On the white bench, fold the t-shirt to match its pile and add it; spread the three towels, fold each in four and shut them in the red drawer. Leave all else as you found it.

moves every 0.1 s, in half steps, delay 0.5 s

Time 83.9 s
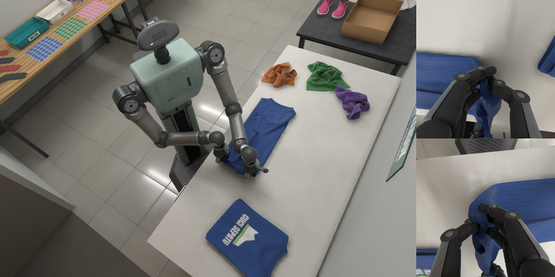C557 R472842431504600506557493582002t500487644i523497644m500507648r477496643e388814452 L511842405504600506443508418001t500510643i523509641m500491648r477501644e492806487

B481543500
B478550500
B476554500
B474559500
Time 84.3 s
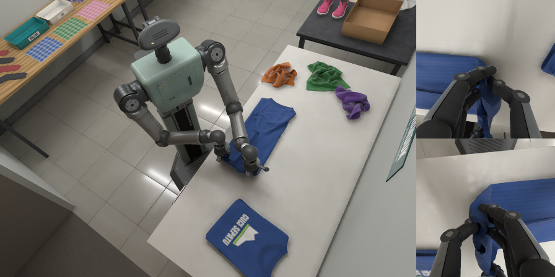C557 R476842437504600506557493582002t500487644i523497644m500507648r477496643e393814459 L515842412504600506443507418001t500510643i523509641m500491648r477501644e496807495

B473560500
B472561500
B471564500
B471563500
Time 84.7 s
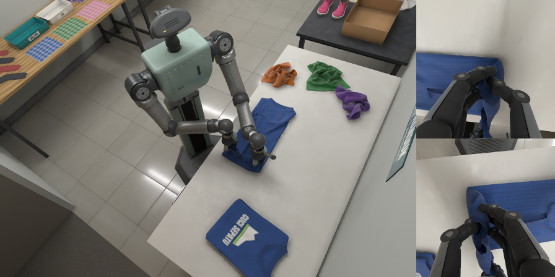C557 R487842454504600506557493582002t500487644i523497644m500507648r477496643e406814478 L526842428504600506443507418001t500510643i523509641m500491648r477501644e509807513

B473560500
B475556500
B477553500
B479547500
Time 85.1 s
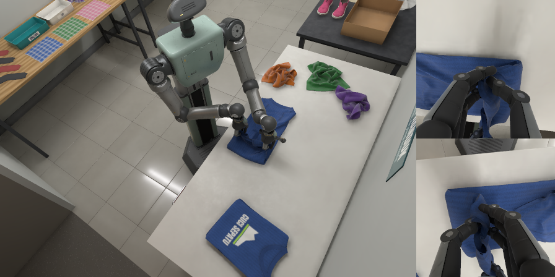C557 R506842481504600506557493582002t500487644i523497644m500507648r477496643e422814503 L544842456504600506443507418001t500510643i523509641m500491648r477501644e525807538

B482541500
B485533500
B488526500
B492518500
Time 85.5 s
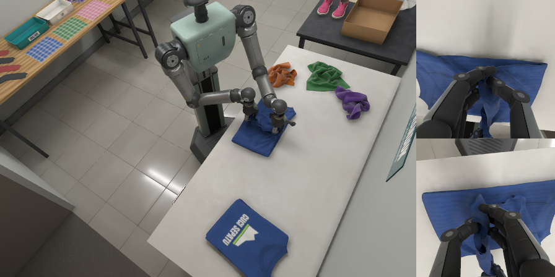C557 R520842502503600506557493582002t500487644i523497644m500507648r477496643e438814525 L558842477504600505443506418001t500510643i523509641m500491648r477501644e541807560

B496509500
hold
hold
hold
